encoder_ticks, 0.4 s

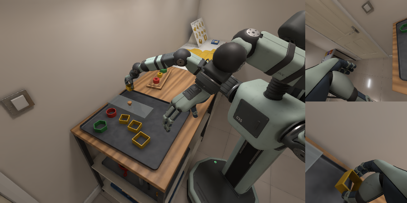R joints 127 25 -32 64 9 -28 27, 532 -634 927, 0 0 -100, 37 -93 0, 39, tips 13 12 104, 20 64 105, 5 64 105, -8 34 51. L joints 156 -1 55 62 73 -42 -30, 519 40 1224, 0 0 -100, -100 0 0, 81, tips 13 10 103, 18 -89 104, 3 -89 105, -11 -90 102. Torso joints 652. Base. Camera 706 310 1547, -27 -73 -63, -94 35 0
3496,2337,1689,2774,2150,1732,2356,39,13,12,104,20,64,105,5,64,105,-8,34,51,3822,2034,2674,2752,2874,1573,1712,81,13,10,103,18,-89,104,3,-89,105,-11,-90,102,652,0,0,2048

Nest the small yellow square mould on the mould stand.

3575,2338,1634,2833,2239,1686,2414,25,14,25,103,19,59,105,5,58,104,-8,34,49,3821,2032,2674,2750,2874,1573,1712,81,13,10,103,18,-89,104,3,-89,105,-11,-90,102,652,0,0,2048
